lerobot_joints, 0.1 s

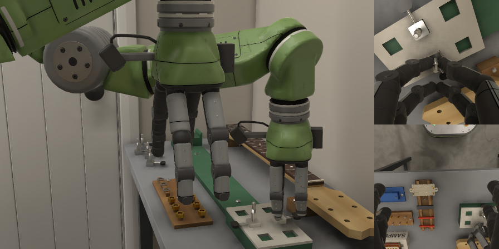R joints -16 -51 95 72 114 155 40, 371 -115 1055, 0 0 -100, 0 100 0, 126, tips 18 -74 147, 18 74 147, -18 74 147, -18 -74 147. L joints -21 22 20 58 136 117 42, 579 28 918, 9 4 -100, 48 88 8, 3, tips 18 8 147, 18 -11 147, -18 -7 146, -18 6 146. Torso joints 826. Base. Camera 258 -579 1222, 23 94 -24, 97 -24 0
{"right_j1.pos": -15.9, "right_j2.pos": -51.4, "right_j3.pos": 94.6, "right_j4.pos": 72.2, "right_j5.pos": 114.2, "right_j6.pos": 154.7, "right_j7.pos": 40.1, "right_grip.pos": 100, "right_thumb_x.pos": 18.4, "right_thumb_y.pos": -73.8, "right_thumb_z.pos": 146.7, "right_index_x.pos": 18.4, "right_index_y.pos": 73.6, "right_index_z.pos": 146.7, "right_middle_x.pos": -18.4, "right_middle_y.pos": 73.6, "right_middle_z.pos": 146.7, "right_ring_x.pos": -18.4, "right_ring_y.pos": -73.6, "right_ring_z.pos": 146.7, "left_j1.pos": -20.8, "left_j2.pos": 21.9, "left_j3.pos": 19.7, "left_j4.pos": 57.9, "left_j5.pos": 136.4, "left_j6.pos": 117.5, "left_j7.pos": 42.2, "left_grip.pos": 2, "left_thumb_x.pos": 18.5, "left_thumb_y.pos": 8.1, "left_thumb_z.pos": 147.3, "left_index_x.pos": 18.4, "left_index_y.pos": -11.0, "left_index_z.pos": 147.1, "left_middle_x.pos": -18.4, "left_middle_y.pos": -6.6, "left_middle_z.pos": 145.8, "left_ring_x.pos": -18.4, "left_ring_y.pos": 6.2, "left_ring_z.pos": 145.7, "t1.pos": 826.2, "forward.pos": 0.0, "left.pos": 0.0, "turn_left.pos": 0.0}

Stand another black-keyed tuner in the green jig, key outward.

{"right_j1.pos": -15.9, "right_j2.pos": -51.6, "right_j3.pos": 94.6, "right_j4.pos": 72.3, "right_j5.pos": 114.2, "right_j6.pos": 154.7, "right_j7.pos": 40.1, "right_grip.pos": 100, "right_thumb_x.pos": 18.4, "right_thumb_y.pos": -73.8, "right_thumb_z.pos": 146.7, "right_index_x.pos": 18.4, "right_index_y.pos": 73.6, "right_index_z.pos": 146.7, "right_middle_x.pos": -18.4, "right_middle_y.pos": 73.6, "right_middle_z.pos": 146.7, "right_ring_x.pos": -18.4, "right_ring_y.pos": -73.6, "right_ring_z.pos": 146.7, "left_j1.pos": -19.2, "left_j2.pos": 23.8, "left_j3.pos": 18.8, "left_j4.pos": 55.9, "left_j5.pos": 138.9, "left_j6.pos": 118.2, "left_j7.pos": 40.8, "left_grip.pos": 0, "left_thumb_x.pos": 18.5, "left_thumb_y.pos": 2.4, "left_thumb_z.pos": 145.1, "left_index_x.pos": 18.4, "left_index_y.pos": -2.7, "left_index_z.pos": 144.0, "left_middle_x.pos": -18.4, "left_middle_y.pos": -2.9, "left_middle_z.pos": 144.3, "left_ring_x.pos": -18.4, "left_ring_y.pos": 2.5, "left_ring_z.pos": 144.4, "t1.pos": 826.2, "forward.pos": 0.2, "left.pos": -0.2, "turn_left.pos": 0.0}
